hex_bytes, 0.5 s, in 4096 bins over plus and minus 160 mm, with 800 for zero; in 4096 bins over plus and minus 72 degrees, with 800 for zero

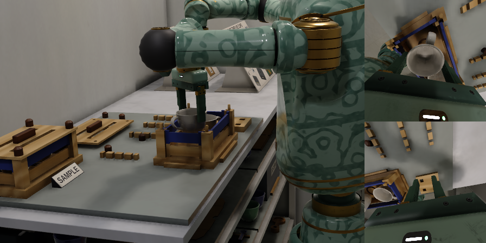R 40 320 1757, 0 100 -1, 32 1 95, 32. L 8 365 1435, 2 100 -1, -51 2 86, 83. Base. Camera 500, -1 26 97, 100 5 0

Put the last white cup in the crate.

800800800800800800B558197FE9527D88207D854E800800800
